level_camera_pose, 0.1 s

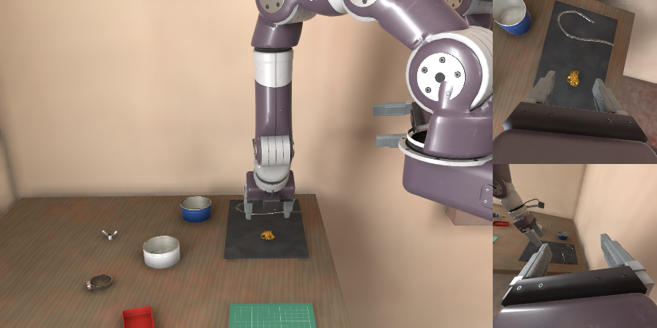R 296 348 1096, -99 7 16, 11 -41 90, 94. L 36 507 990, -3 84 54, 100 1 6, 73. Camera 1383, -1 37 93, 100 2 0
R574587524401507516511459590094 L509627497497584554600501506073

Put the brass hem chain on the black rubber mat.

L509617494496584554600500506089
